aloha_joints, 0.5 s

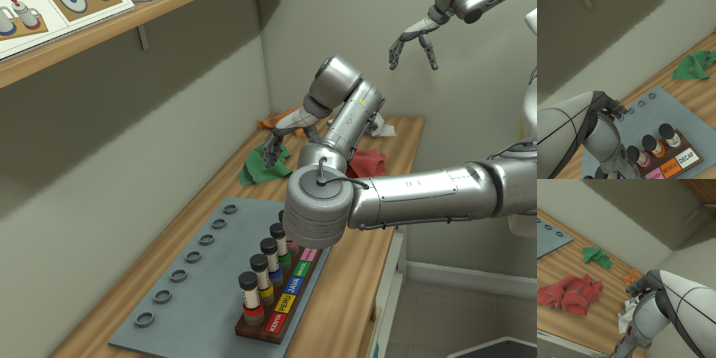R joints 22 138 -15 137 104 -38 47, 471 -400 1102, 0 0 -100, 100 0 0, 104, tips 9 -10 133, 25 112 135, 7 113 135, -11 113 131. L joints 80 65 -54 134 68 -100 90, 576 179 1059, 0 0 -100, -99 -14 0, 104, tips 9 10 133, 25 -113 135, 7 -112 135, -11 -113 131. Torso joints 620. Base. Camera 64 1085 1602, 48 -73 -49, -86 -49 -12
[1.390, 1.131, -0.950, 2.338, 1.190, -1.738, 1.572, 1.00, 0.009, 0.010, 0.133, 0.025, -0.113, 0.135, 0.007, -0.112, 0.135, -0.011, -0.113, 0.131, 0.387, 2.402, -0.255, 2.389, 1.810, -0.658, 0.826, 1.00, 0.009, -0.010, 0.133, 0.025, 0.112, 0.135, 0.007, 0.113, 0.135, -0.011, 0.113, 0.131, 0.620, 0.000, 0.000, 0.000]

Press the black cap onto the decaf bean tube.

done
